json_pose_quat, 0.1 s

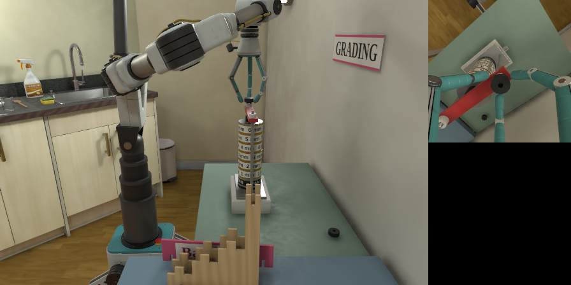R 483 -216 352, 0 0 -100, 94 34 0, 41, tips 0 -27 199, 23 13 199, -23 13 199. Base. Camera 355 -1303 569, 0 95 -33, 100 -1 -2
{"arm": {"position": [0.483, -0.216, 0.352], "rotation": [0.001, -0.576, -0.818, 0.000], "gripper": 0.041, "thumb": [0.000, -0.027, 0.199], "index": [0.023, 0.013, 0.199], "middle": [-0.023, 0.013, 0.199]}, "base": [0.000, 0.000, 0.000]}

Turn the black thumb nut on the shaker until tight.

{"arm": {"position": [0.484, -0.216, 0.352], "rotation": [0.002, -0.472, -0.882, 0.000], "gripper": 0.013, "thumb": [0.000, -0.015, 0.199], "index": [0.013, 0.007, 0.199], "middle": [-0.013, 0.007, 0.199]}}
